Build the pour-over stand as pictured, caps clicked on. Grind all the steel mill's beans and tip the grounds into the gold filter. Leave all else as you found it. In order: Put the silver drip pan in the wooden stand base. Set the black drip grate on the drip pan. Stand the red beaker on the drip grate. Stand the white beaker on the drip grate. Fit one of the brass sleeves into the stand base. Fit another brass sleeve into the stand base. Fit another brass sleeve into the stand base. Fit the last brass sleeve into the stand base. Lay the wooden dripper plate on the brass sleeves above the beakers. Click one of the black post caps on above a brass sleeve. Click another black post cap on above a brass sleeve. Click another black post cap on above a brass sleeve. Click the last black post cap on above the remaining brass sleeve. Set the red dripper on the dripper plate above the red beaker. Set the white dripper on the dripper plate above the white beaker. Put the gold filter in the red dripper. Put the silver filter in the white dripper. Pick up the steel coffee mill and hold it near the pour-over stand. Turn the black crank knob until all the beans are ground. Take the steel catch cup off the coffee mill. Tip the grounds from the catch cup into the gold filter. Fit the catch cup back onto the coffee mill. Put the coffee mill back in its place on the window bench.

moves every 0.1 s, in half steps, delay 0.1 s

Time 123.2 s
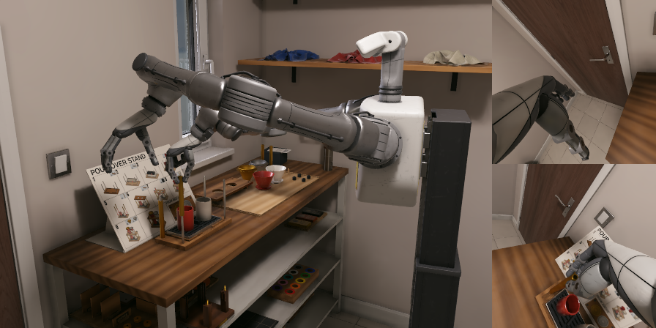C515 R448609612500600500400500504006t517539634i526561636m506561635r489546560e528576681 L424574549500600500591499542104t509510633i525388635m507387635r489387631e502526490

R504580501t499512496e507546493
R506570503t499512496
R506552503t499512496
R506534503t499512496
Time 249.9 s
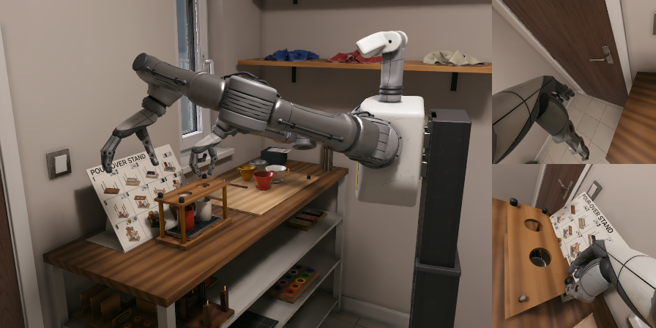C515 R461618676500600500402500478025t515530634i526571636m507572635r489543571e562595720 L424574549500600500591500542104t509510633i525388635m507387635r489387631e502526490

Rt500499500
hold
R504488501t500498500i500501500m500501500
R504470503
R514458513t500499500
R530460528
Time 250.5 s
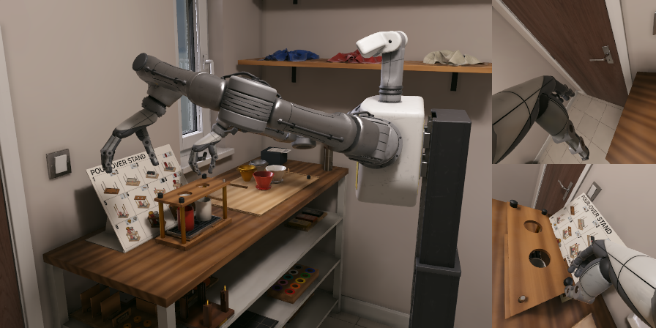C515 R461615677500600500402500478027t515529634i526572635m507572635r489543571e561593720 L424574549501600500591499542104t509510633i525388635m507387635r489387631e502526490

R549474547
R566490564500498500500
R578502577
R581510579500498498500
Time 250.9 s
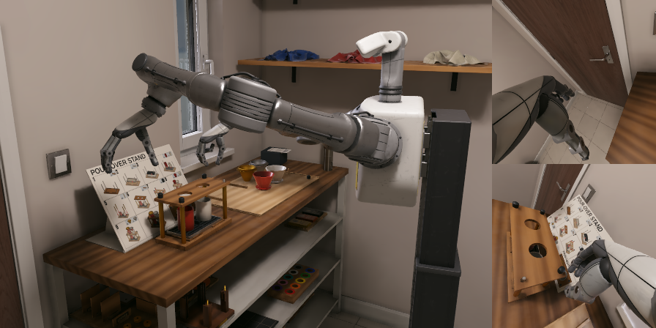C515 R472610687499600500403499477028t515529634i526573636m507573635r489543571e575591730 L424574549501600500591499542104t509510633i525388635m507387635r489387631e502526490

R583518580498498498500
R581520579498496498500
R581522579
R581524579500498500500
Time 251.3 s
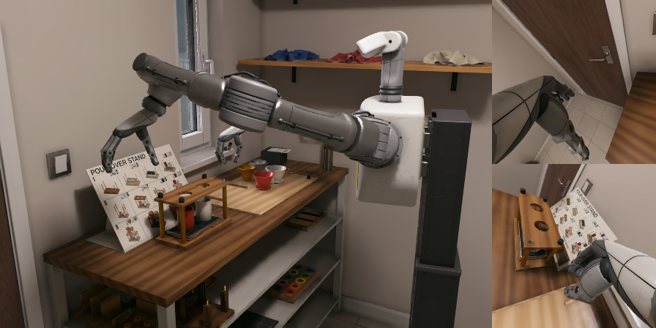C515 R489614704500600500403500475028t515529634i526573636m507573635r489543571e596589739 L425574549501600500591499542104t509510633i525388635m507387635r489387631e502526490

R579526579500498500500
R580524577500496498500
R580526577500496498500
R580526577
